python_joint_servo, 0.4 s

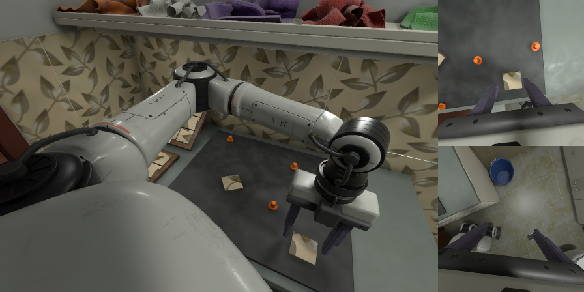R joints 135 61 -118 103 -67 97 -142, 420 -336 219, 0 0 -100, 0 -100 0, 128. L joints 90 40 -92 115 -90 89 104, 396 144 54, -1 1 -100, 49 -87 -1, 70. Torso joints 316. Base. Head 56 38. Camera 118 71 477, 44 65 -61, 83 -56 0
right.servo_j([2.360, 1.062, -2.067, 1.790, -1.174, 1.701, -2.479])
right.gripper.move(0.128)
left.servo_j([1.579, 0.703, -1.605, 2.007, -1.572, 1.549, 1.813])
left.gripper.move(0.070)
torso.move(0.316)
base.move(0.000, 0.000, 0.000)
head.move(0.978, 0.662)

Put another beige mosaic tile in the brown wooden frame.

right.servo_j([2.363, 1.060, -2.065, 1.786, -1.171, 1.705, -2.480])
left.servo_j([1.589, 0.691, -1.617, 1.999, -1.571, 1.535, 1.816])
torso.move(0.314)
